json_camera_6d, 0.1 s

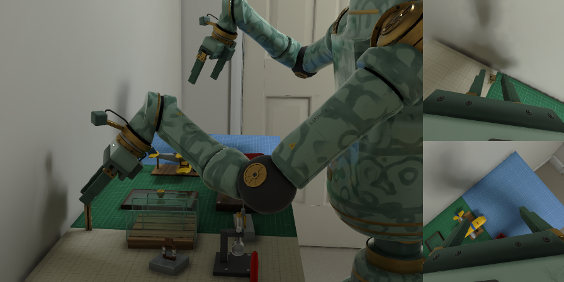R -20 -182 1493, -40 80 44, 51 -20 84, 110. L -240 103 1019, -66 75 5, -18 -23 96, 35. Base. Camera 429, 1 -97 -25
{"right": {"position": [-0.020, -0.182, 1.493], "rotation": [-0.762, -0.560, 0.326, 0.507, -0.203, 0.837], "gripper": 0.110}, "left": {"position": [-0.240, 0.103, 1.019], "rotation": [-0.725, -0.625, -0.291, -0.185, -0.231, 0.955], "gripper": 0.035}, "base": [0.000, 0.000, 0.000]}

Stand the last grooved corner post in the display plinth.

{"right": {"position": [-0.020, -0.182, 1.493], "rotation": [-0.762, -0.560, 0.326, 0.507, -0.203, 0.837], "gripper": 0.110}, "left": {"position": [-0.239, 0.114, 1.022], "rotation": [-0.724, -0.625, -0.291, -0.184, -0.232, 0.955], "gripper": 0.035}, "base": [0.000, 0.000, 0.000]}
